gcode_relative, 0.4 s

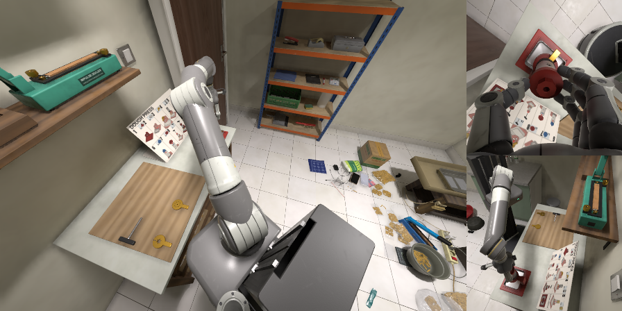R 657 -364 1013, 0 0 -100, -89 45 0, 59, tips 0 -39 175, 30 32 177, 0 44 178, -30 31 177. Base. Camera -6 103 1627, 44 -43 -79, -71 -71 0

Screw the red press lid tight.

G91 G1 X-0.3 Y-0.7 Z1.0 A0.0 B0.0 C-0.4 S58.3
M100 (thumb) 0.0 -14.3 3.0
M100 (index) 0.0 4.3 1.0
M100 (middle) 0.0 15.6 2.2
M100 (ring) 0.0 3.0 0.7
